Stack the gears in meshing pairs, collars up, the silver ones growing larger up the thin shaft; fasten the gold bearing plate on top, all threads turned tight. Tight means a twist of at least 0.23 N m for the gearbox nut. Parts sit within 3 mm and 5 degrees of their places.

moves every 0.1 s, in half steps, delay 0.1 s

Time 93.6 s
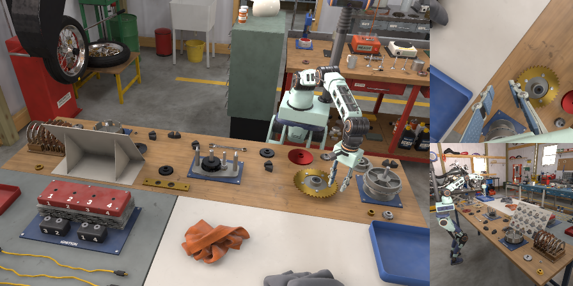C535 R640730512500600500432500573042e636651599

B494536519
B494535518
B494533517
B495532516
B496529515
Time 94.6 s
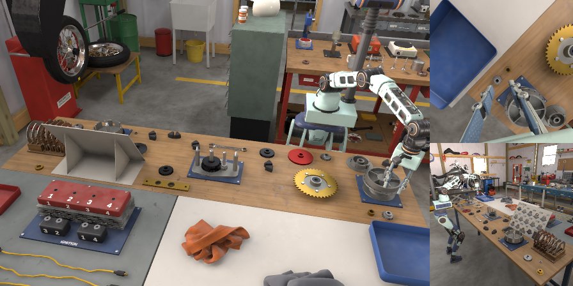C535 R693731511500600500423500564042e678651597

B499511506
B499507504
B499504502
hold
hold
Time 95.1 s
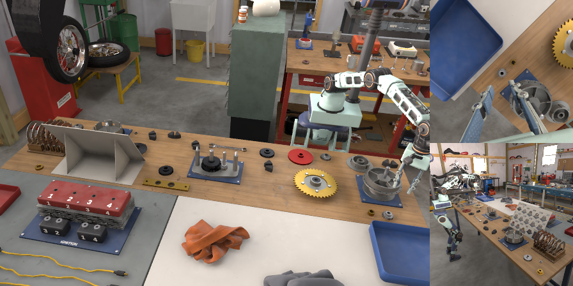C535 R701731511500600500422500563042e682651597

hold
hold
hold
R497516498
R495532497
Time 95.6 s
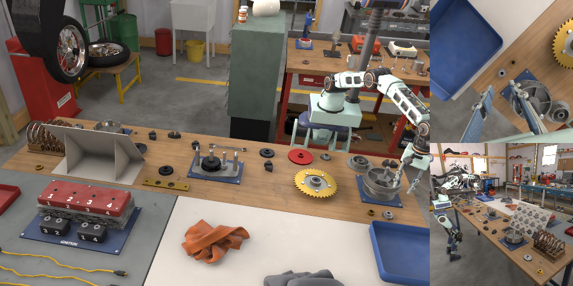C535 R700732511500600500422500563042e682652597

R496554495
R498568496
R498576499
R498574499
R501558498
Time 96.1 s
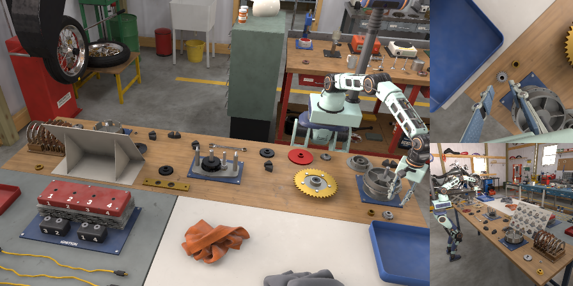C535 R699749510500600500423500563042e682658594

R500542500
R500520500
hold
R500500500
hold
hold
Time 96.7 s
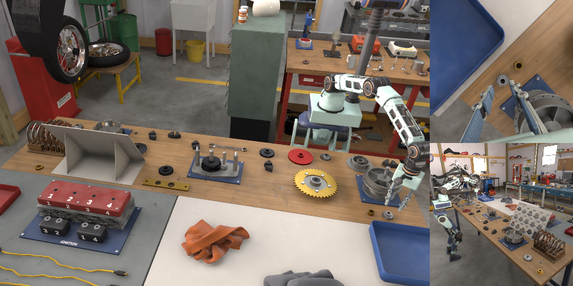C535 R699755510500600500423500563042e682660593

R496518502
R495538504
R496550502
R499548502
R500536500
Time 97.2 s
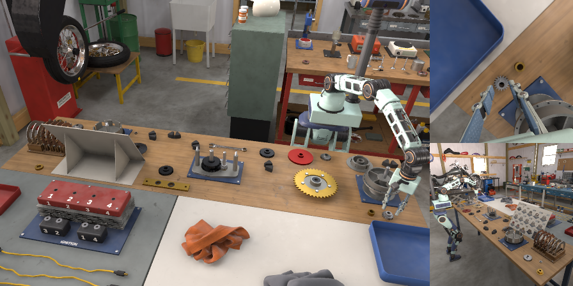C535 R699765511500600500423500563042e682663591

R500522500
R500510500
R500504500
hold
hold
R500500500500500500460
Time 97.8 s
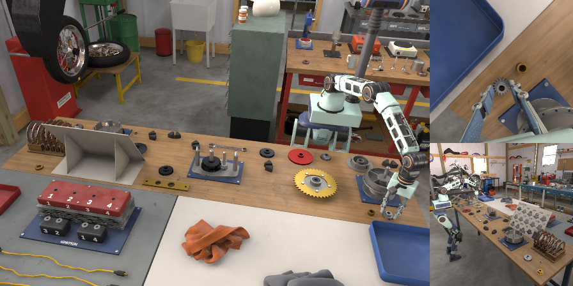C535 R699768511500600500423500563042e682665591

R500500500500500500460
R500500500500500500460
hold
hold
hold
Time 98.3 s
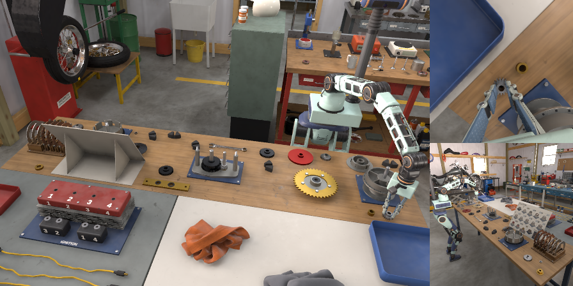C535 R699768511500600500423500563024e682665591

R500496500
R500476500
R500452500
R497424505500502500500
R492402509500504500500
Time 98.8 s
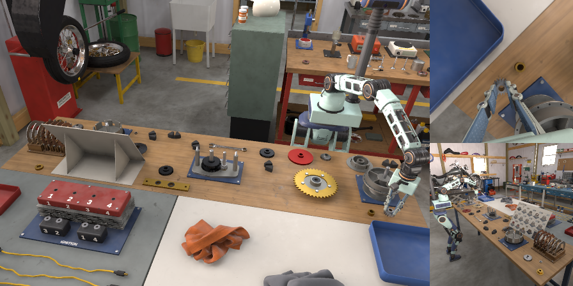C535 R699761511500600500423500563024e682662592

R478396519500506500500
R468402531502506501500
R454416544502506501500
R442428556500508500500
R431444565501508498500
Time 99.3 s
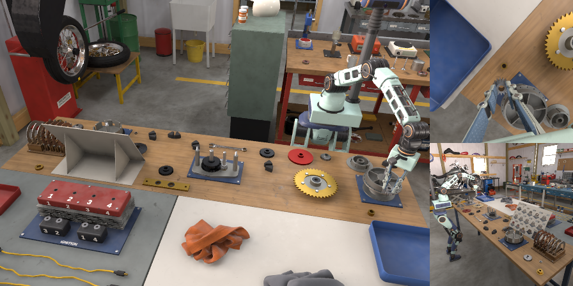C535 R688734521500600499427500568024e676638605

R426460569503508499500
R424476572503506499500
R423484574502506501500
R422490576502508501500
R423496574502508501500
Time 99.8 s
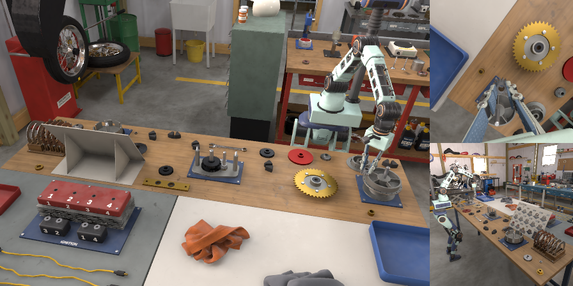C535 R670727538500600499431501572024e669624619

R423500574503506499500
R424500572503504499500
R439500558502504501500
R458500542
R480498523
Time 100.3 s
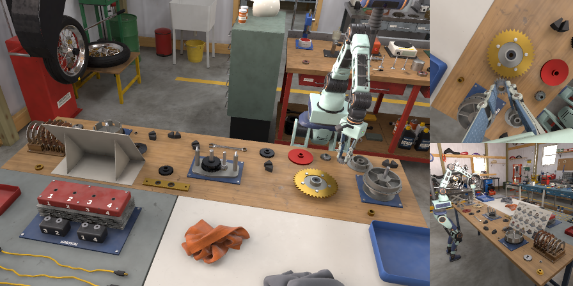C535 R651727557500600500435500576024e663615632

R493498507
hold
hold
hold
B500498500
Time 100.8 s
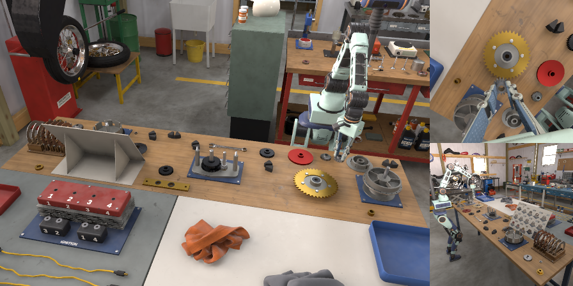C535 R649727558500600500435500576024e662614634

B500496500
B500494500
B500491500
B500488500
B500486500
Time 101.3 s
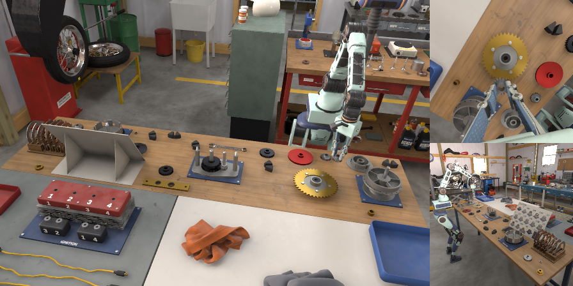C535 R645727559500600500435499576024e658614635

B500484500
B500481500
B500479500
B500477501
B500474501
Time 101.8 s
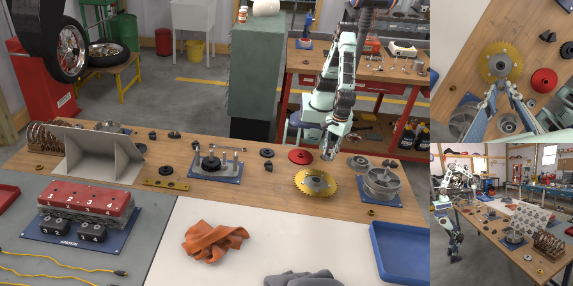C535 R635727561500600500435500576024e648614637

B500472500
B501471500
B501470500
B500468500
B500466500
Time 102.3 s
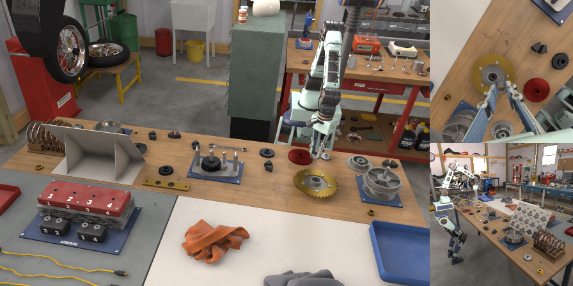C535 R621727563500600500435500576024e635614639

B500464501
B500463501
B500463500
B500462500
B500462501
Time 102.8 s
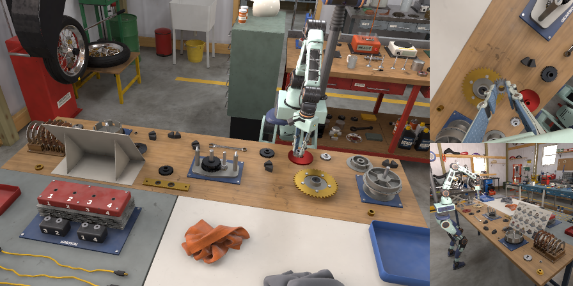C535 R599727567500600500434500576024e612614643

B500461501
B501460500
B501460500
B500460500
B500461501
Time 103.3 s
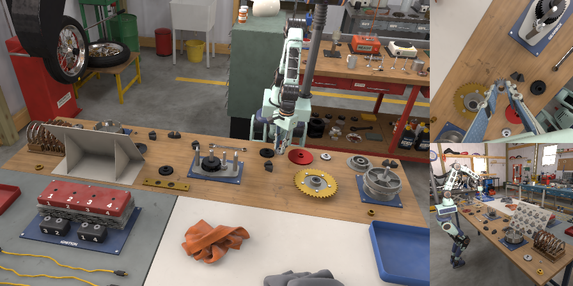C535 R580727570500600500434500575024e595614645

B500462501
B500462500
B500462500
B500463500
B500464501
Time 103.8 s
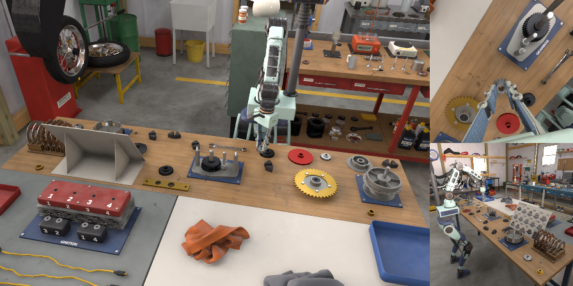C535 R557727574500600500434500575024e570614650

B500465501
B501466500
B501468500
B500470500
B500472500
